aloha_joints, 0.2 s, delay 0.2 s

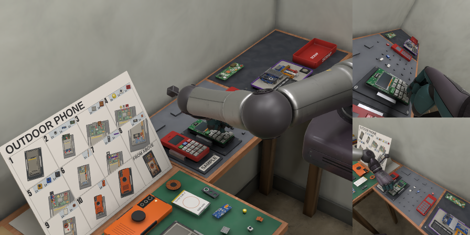R joints -76 83 -65 102 35 59 97, 438 67 56, -1 -17 -99, -6 -98 17, 0, tips 21 44 80, 17 48 125, 6 44 74, -10 40 66, -22 38 60. Torso joints 757. Base. Camera -335 1189 1071, 52 -62 -58, -78 -63 -2
[-1.334, 1.450, -1.138, 1.778, 0.605, 1.026, 1.696, 0.00, 0.021, 0.044, 0.080, 0.017, 0.048, 0.125, 0.006, 0.044, 0.074, -0.010, 0.040, 0.066, -0.022, 0.038, 0.060, 0.757, 0.000, 0.000, 0.000]

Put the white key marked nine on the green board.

[-1.272, 1.321, -1.111, 1.869, 0.680, 0.911, 1.570, 0.00, 0.021, 0.044, 0.080, 0.018, 0.048, 0.124, 0.006, 0.044, 0.074, -0.010, 0.040, 0.066, -0.022, 0.038, 0.060, 0.758, 0.000, 0.000, 0.000]
